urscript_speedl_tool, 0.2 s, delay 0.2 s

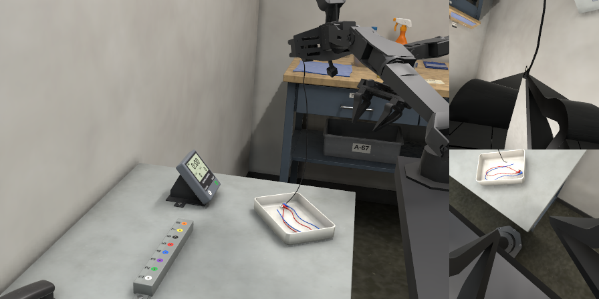R 370 409 1291, -47 82 -31, -57 -2 82, 66. L 170 207 1149, -38 28 88, -91 5 -41, 5. Camera 1440, 2 36 93, 100 -4 0

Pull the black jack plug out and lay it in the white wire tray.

speedl(in_tool([0.000, 0.000, 0.000, 0.00, 0.00, 0.00]), a=5) # right
rq_move(0) # right
speedl(in_tool([-0.011, -0.010, -0.002, 0.01, 0.00, 0.00]), a=5) # left
rq_move(255) # left
